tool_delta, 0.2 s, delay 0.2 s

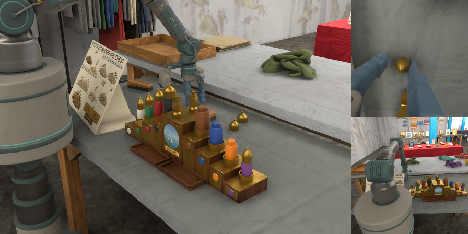R 43 603 1620, 1 100 0, -91 1 -42, 49. Base. Camera 1340, -1 38 92, 100 3 0

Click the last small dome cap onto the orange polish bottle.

R500500501500500500461
